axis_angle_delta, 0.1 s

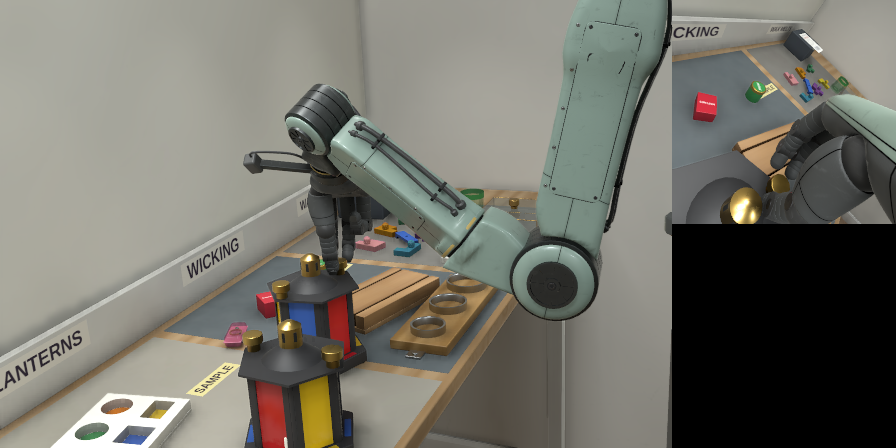R 476 130 146, 2 -1 -100, 70 -72 2, 28, tips 22 33 149, 31 80 150, 8 80 150, -13 48 80. Base. Camera -517 787 562, 80 -53 -29, -57 -82 -8

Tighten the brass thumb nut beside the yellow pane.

position: 0.0 -0.1 2.5; rotation: -0.73 -0.68 0.00 5.9; gripper: 2.8; thumb: -0.1 -0.1 0.0; index: -0.1 0.1 0.0; middle: -0.1 0.0 0.0; ring: 0.0 0.0 0.0
base: 0.0 0.0 0.0
